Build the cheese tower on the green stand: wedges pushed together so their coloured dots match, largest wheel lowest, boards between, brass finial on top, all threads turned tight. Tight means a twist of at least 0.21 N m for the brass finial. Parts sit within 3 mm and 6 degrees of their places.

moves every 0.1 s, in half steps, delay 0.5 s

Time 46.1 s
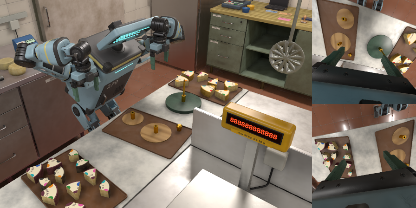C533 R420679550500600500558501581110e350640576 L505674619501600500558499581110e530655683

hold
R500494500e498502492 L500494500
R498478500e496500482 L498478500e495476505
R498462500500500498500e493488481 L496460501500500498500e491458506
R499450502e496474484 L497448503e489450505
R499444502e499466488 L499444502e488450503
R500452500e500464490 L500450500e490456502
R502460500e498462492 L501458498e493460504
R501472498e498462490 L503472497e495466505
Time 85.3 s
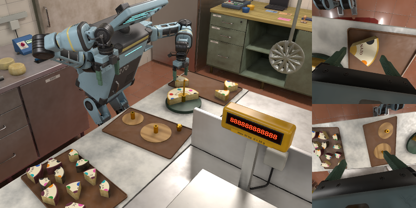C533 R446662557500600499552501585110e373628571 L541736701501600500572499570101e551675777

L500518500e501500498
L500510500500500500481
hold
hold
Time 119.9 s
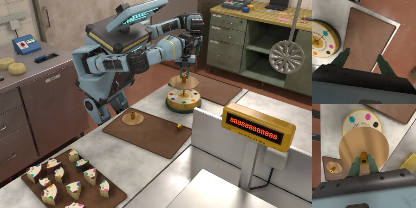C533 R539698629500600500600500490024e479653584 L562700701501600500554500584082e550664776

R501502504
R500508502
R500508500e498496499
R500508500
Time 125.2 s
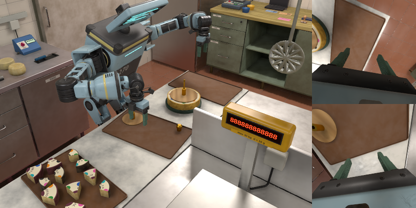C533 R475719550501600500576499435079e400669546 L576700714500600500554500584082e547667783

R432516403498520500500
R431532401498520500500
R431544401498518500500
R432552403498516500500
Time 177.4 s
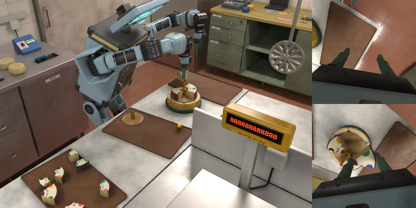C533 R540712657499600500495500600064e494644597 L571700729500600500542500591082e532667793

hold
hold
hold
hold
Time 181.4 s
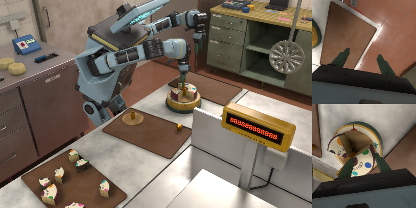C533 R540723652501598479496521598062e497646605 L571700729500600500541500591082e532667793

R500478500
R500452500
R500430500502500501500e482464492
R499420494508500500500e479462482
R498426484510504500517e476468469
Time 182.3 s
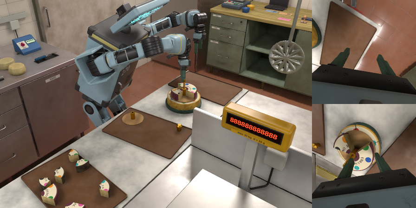C533 R540711653501598481496519598062e494639603 L571699729501600500541500591082e532666793

R484500380512518499500e444512402
R482500383510518500500e440512413
R481500385506518501500e439512424
R479498386502518500500e439510434
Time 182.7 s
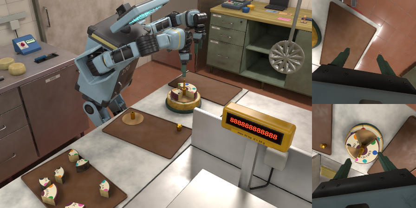C533 R539700641500600491502509600079e486637587 L571700729500600500541500591082e532667793

R475500385500518500500e437508441
R471502386498518500500
R468500390498520500500
R464498391500520500500
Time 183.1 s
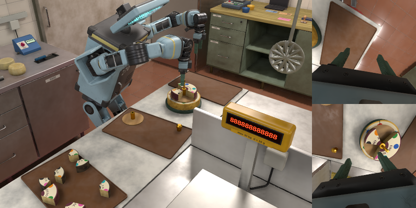C533 R535701615500600500516500599079e473640567 L571700729500600500541500591082e532667793

R462500394500518500500e435512462
R458500395498518500500
R457500397498518500500
R455500396500518500500
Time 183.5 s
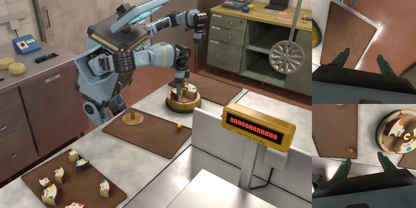C533 R530701593500600501528499596079e463642557 L571700729500600500541500591082e532666793

R451500399500518500500e439516478
R447498399498518500500
R444498404498518500500
R440500405500520500500
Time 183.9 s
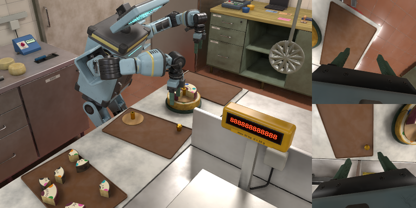C533 R520701567500600501543499590079e445646546 L571700729500600500541500591082e532666793

R438500406500520500500
R437500406500518502500e451516493
R433500409500518502500e452516495
R430500412498518500500e453522495
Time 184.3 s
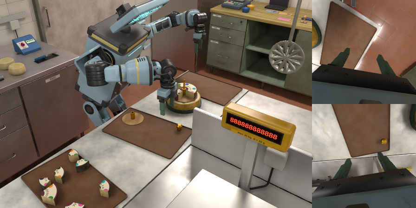C533 R509701545501600501555499584079e431651542 L571699729501600500541500591082e532666793

R426504413498518500500e456524496
R424512413498518500500e460526497
R422526416500518500500e460536497
R419544419500518500500e461536499
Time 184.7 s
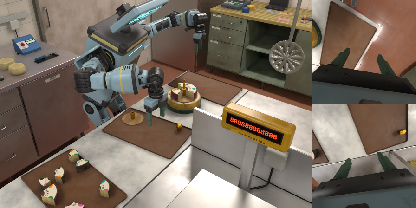C533 R496701525500600502566499575079e420656540 L571700729500600500541500591082e532666793

R415560420498520500500
R411568420498520500500
R410570423500518500500
R408570425500518500500
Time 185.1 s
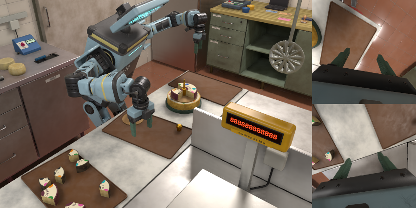C533 R480703506501600501576499565079e411662539 L571700729500600500541500591082e532667793

R404570426498516500500
R405568430498514500500
R416558442498512500500
R434546454
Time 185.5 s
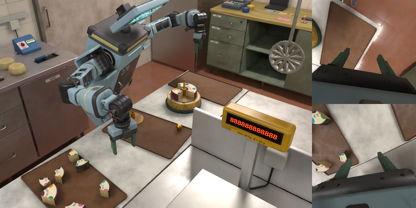C533 R463714491501600501583499555079e404667540 L571700729500600500541500591082e532666793

R458528471500502500500
R480514486
hold
hold
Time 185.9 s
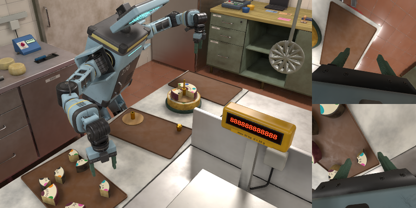C533 R443729475501600501590498545079e402672540 L571700729500600500541500591082e532666793

hold
hold
B499498497
B497491488
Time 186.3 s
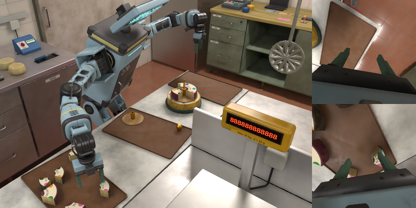C533 R432736468501600501591498542079e404673539 L571700729500600500541500591082e532666793

B494483476
R495504495 B492477466
B491474463
B491475466
B493481474
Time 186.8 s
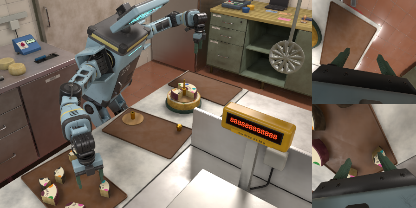C533 R431736468501600501591499541079e401673539 L571700728500600500542500591082e533666790

B497490485
hold
hold
hold
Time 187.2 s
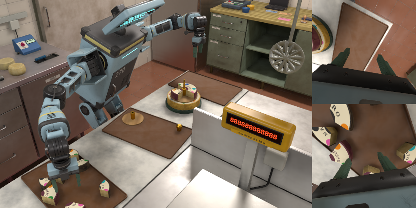C533 R401736461501600501595498532079e379673535 L567699706500600500551500586082e536666771

hold
hold
hold
hold
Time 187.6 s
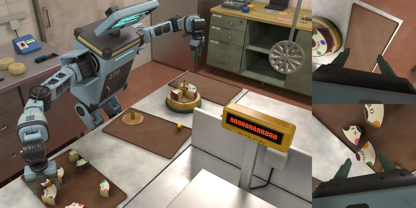C533 R390736460502600501596498528079e373673534 L565699698501600500554500584082e536666767

hold
hold
R500502500
R500512502
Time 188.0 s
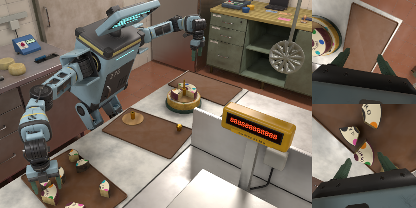C533 R390736460501600501596498528079e373673534 L565699698501600500554500584082e536666767

R500524502
R500528502
R500528502
R500518500
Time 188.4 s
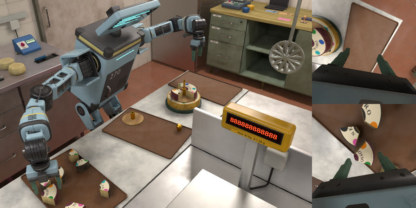C533 R391736460501600501596499528079e373673534 L565700698500600500554500584082e536666767

R500510500500500500481
hold
hold
hold
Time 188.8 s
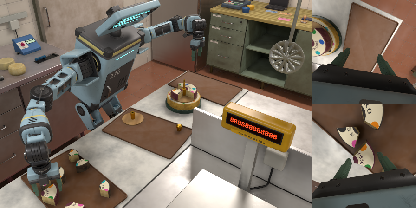C533 R391741460501600501596499528079e373674534 L565700698500600500554500584082e536666767

R500498500
R500492500
R500478500
R502450501
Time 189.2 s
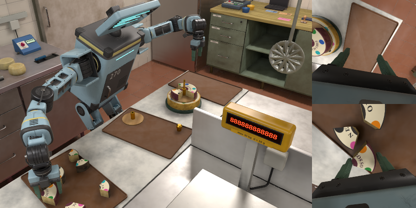C533 R391743461501600501596499528064e374675534 L565700698500600500554500584082e536666767

R507422504500498500500
R531406517500492500500
R557404532500484500500
R581416546500476500500
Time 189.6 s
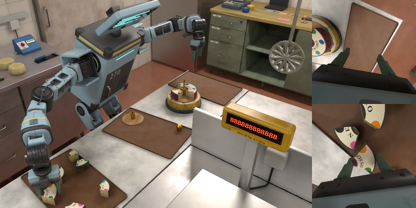C533 R391742461501600501596499528064e373675534 L565700698500600500554500584082e536666767

R598434559500470500500
R606460565500466500500
R605482568500466500500
R603496570502466500500
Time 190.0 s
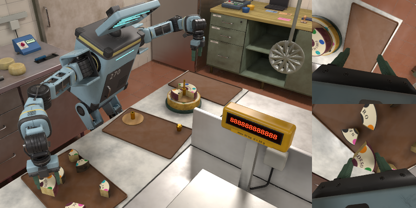C533 R395725463501600500595498532064e369671536 L565699698501600500554500584082e536666767

R602500572502464500500e522486491
R600502575502464500500e526482490
R597500578502466500500e532482488
R593502579502466500500e536486487
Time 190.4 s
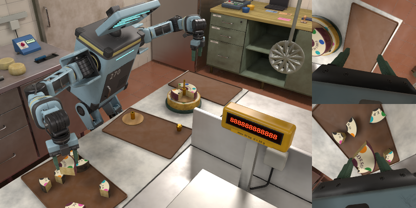C533 R416713475501600500585500553064e370670536 L565700698500600500554500584082e536666767

R589498580500466500500e540484488
R587498582500466500500e545482491
R585500582502466500500e550482492
R582500583502466500500e553480491
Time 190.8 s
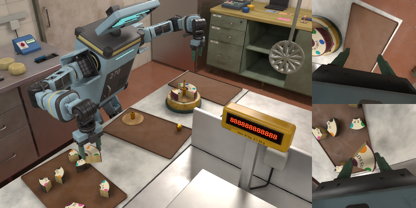C533 R437712491501600500568500573064e375667534 L565699698500600500554500584082e536666767

R578500584501466498500e556480493
R574500587500468500500e559480498
R573500590500468500500e566482501
R571498592500466500500e571480504
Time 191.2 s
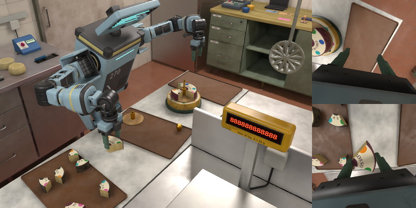C533 R456712508500600500548500588064e385663532 L565699698501600500554500584082e536666767

R569498592502466500500e571482506
R566498595502466500500e575482511
R563500594500466498500e575484513
R560498597500466500500e578486518
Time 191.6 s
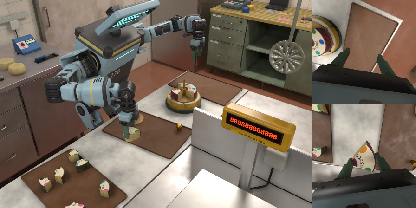C533 R473713527500600500524500597064e399659531 L565700698500600500554500584082e536666767

R559496599500466500500e580484524
R558500603500466500500e583486530
R553500602502468500500e580490534
R550500605502468500500e579492539
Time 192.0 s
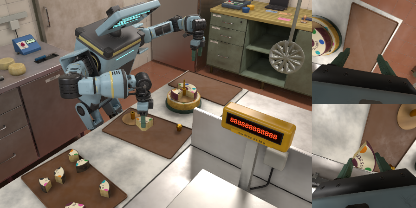C533 R488713547500600500499500600064e415655533 L565700698500600500554500584082e536667767

R548498608500466498500e581490546
R546498608500466498500e580496551
R545500611500466500500e579498557
R541500612500466500500e577498564
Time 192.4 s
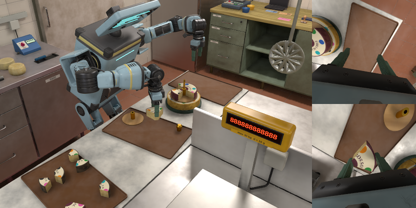C533 R501712569500600500473500596064e433652539 L565700698500600500554500584082e536667767

R538498614500466500500e572500567
R536496617502466500500e567496574
R532502618502466500500
R533498620500466498500
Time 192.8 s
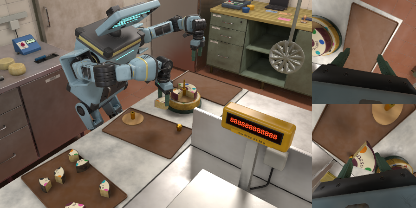C533 R511712592500600500450500587064e451651551 L565700698501600500554500584082e536666767

R528502617500468500500
R523500606500472500500e546504588
R517504590500476500500e532504575
R510508561501484498500e523506552
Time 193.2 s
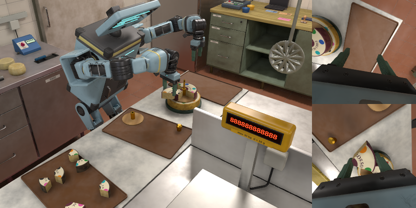C533 R520712617500600500430499571064e466651567 L565700698500600500554500584082e536667767

R506512535502490500500
R503508512
R500502502
hold
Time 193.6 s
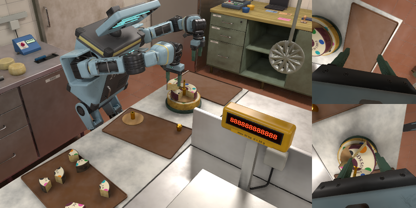C533 R526712641499600500415500553064e476653585 L565700698500600500554500584082e536666767

R500500500
R500500500
hold
hold
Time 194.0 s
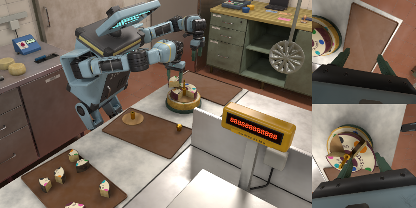C533 R527714648500600500412500547064e478654589 L565700698500600500554500584082e536667767

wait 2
R500510498
R500524498
R500536498
R502542500
R500540500
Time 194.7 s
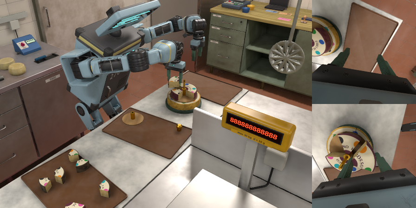C533 R527715648500600500412500547064e478654589 L565700698500600500554500584082e536667767

R500532500
R500518500
R500508500500498500510
R500502500500498500509
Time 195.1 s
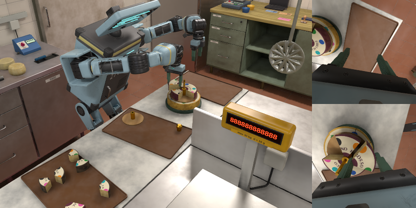C533 R527721647500600500412500548064e478657589 L565700698500600500554500584082e536667767

hold
hold
R500498500500500498500
R500490500493502489500e497478503
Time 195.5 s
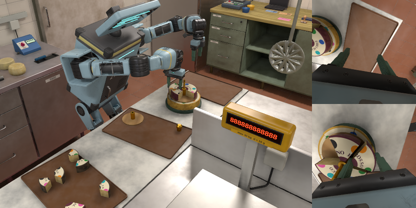C533 R527727647500600500412500547070e479661588 L565700698500600500554500584082e536667767

R500482500489502480500e492462502
R500482500488500476500e493462504
R503486497489500478500e492468502
R509492494492500485500
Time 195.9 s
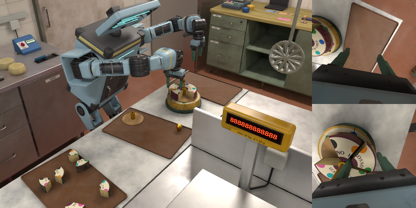C533 R527727647500600500412500547073e479661588 L565700698500600500554500584082e536667767

R513498493497500495489
R513500493
R509502496
R507502496
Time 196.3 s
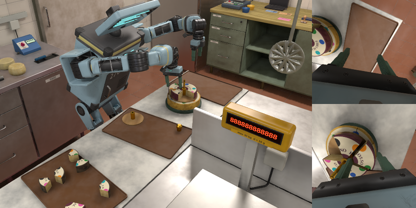C533 R527723647516598492413518547073e478653589 L565700698500600500554500584082e536666767

hold
R500500500
R497498503
hold
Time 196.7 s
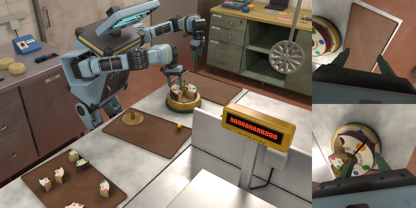C533 R529723646518598490414521547062e478653589 L565700698500600500554500584082e536666767

R498498500
hold
hold
R500490500
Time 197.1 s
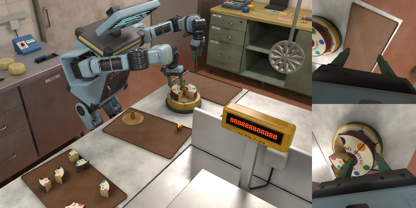C533 R530723646518598490414521547062e478653589 L565700698500600500554500584082e536666767

R500478500
R498454500
R498434500500500502500
R497432495504500507500
R496444482507502511517e489478486
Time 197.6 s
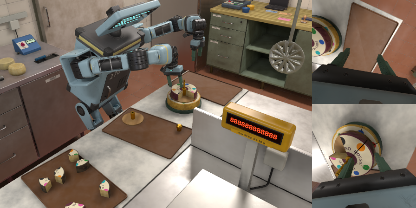C533 R529723646518598490414521547062e478653589 L565700698500600500554500584082e536666767

R490468451507504511500e482488461
R483486420507506513500e474500434
R475500395508508515500e463510414
R470498384507508513500e454508410
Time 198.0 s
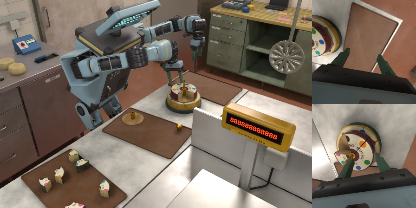C533 R529712646517598491414519547062e476648588 L565699698500600500554500584082e536666767

R468500384505508511500e449512414
R466500385504508509500e444510419
R465500387503508505500e439506426
R464500385500510502500e431506428
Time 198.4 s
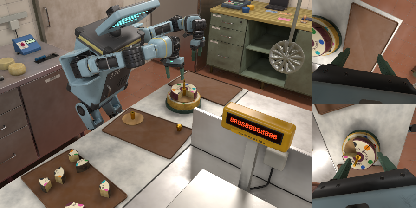C533 R526706633508600496414509550079e470647576 L565700698500600500554500584082e536666767

R461498388500510500500e429506435
R459502388500508502500e428508441
R458500391500508502500
R454500394498508500500
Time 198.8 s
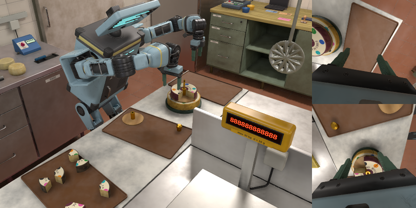C533 R519705608501600500417501555079e458650557 L565700698500600500554500584082e536667767

R453498396498508500500
R449500399500508500500e426510464
R447500399500510500500e423508469
R445500400498510500500e422512473
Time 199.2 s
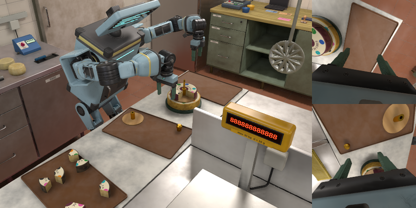C533 R510706584500600501421500561079e442651544 L565700698500600500554500584082e536667767

R441500401498508500500e425512477
R440500403500508500500
R437500406500508500500
R435500409500508500500
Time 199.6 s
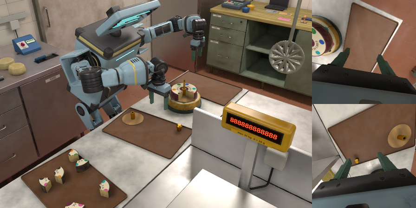C533 R499705561501600501425500566079e425654536 L565699698500600500554500584082e536667767

R431500409499510502500
R429500410499510502500e437512496
R428500414500508500500e438510500
R426498415500508500500e443514503
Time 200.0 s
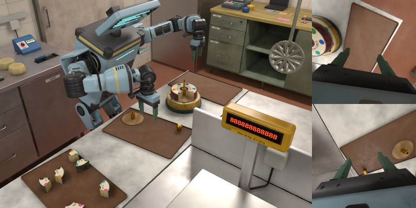C533 R486705540501600501429500571079e408658532 L565700698500600500554500584082e536666767

R423500418500508500500e448516504
R421500418498508500500e450514506
R417500419498510500500
R414504422500510500500
